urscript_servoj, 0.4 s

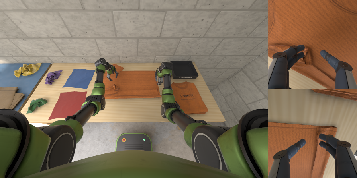R joints 4 27 79 10 -79 165, 650 -243 91, -21 0 -98, -96 -21 20, 36, tips 0 -27 145, 12 26 147, -12 26 147. L joints 5 35 64 34 -81 123, 701 215 89, -6 -1 -100, 60 -80 -3, 43, tips 0 30 146, 12 -29 147, -12 -29 147. Torso joints 640. Base. Head 0 58. Camera 105 0 832, 53 0 -85, 0 -100 0
servoj([0.0677, 0.4788, 1.3733, 0.1689, -1.3823, 2.8819]) # right
rq_move(183) # right
set_thumb([0.000, -0.027, 0.145]) # right
set_index([0.012, 0.026, 0.147]) # right
set_middle([-0.012, 0.026, 0.147]) # right
servoj([0.0881, 0.6161, 1.1175, 0.5883, -1.4117, 2.1412]) # left
rq_move(169) # left
set_thumb([0.000, 0.030, 0.146]) # left
set_index([0.012, -0.029, 0.147]) # left
set_middle([-0.012, -0.029, 0.147]) # left
set_torso([0.640])
set_base([0.000, 0.000, 0.0000])
set_head([0.0001, 1.0114])

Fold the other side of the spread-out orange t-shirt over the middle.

servoj([0.0676, 0.4778, 1.3746, 0.1687, -1.3828, 2.8822]) # right
rq_move(182) # right
set_index([0.012, 0.025, 0.146]) # right
set_middle([-0.012, 0.026, 0.146]) # right
servoj([0.0980, 0.5082, 1.2979, 0.6204, -1.5150, 2.0735]) # left
rq_move(183) # left
set_thumb([0.000, 0.026, 0.145]) # left
set_index([0.012, -0.026, 0.146]) # left
set_middle([-0.012, -0.026, 0.146]) # left
set_base([0.000, 0.000, 0.0002])
